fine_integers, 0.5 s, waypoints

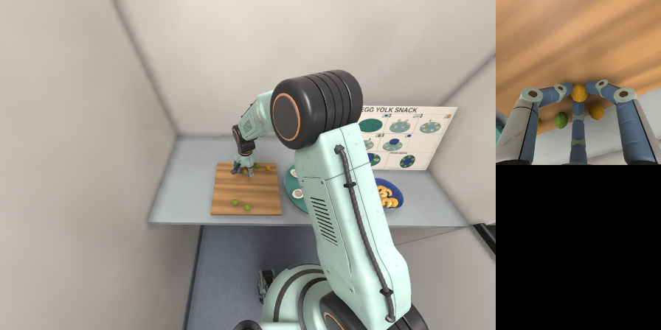R 477 222 -17, 1 1 -100, 86 51 1, 21, tips 0 -18 146, 17 10 146, -16 9 146. Base. Head 0 54. Camera 42 210 642, 58 0 -81, 0 -100 0
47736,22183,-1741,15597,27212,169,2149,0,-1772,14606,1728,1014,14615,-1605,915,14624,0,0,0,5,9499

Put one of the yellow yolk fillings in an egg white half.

47702,21236,2366,15659,27178,165,649,0,-1382,14470,1088,651,14318,-894,567,14312,-24,-9,0,-17,9497
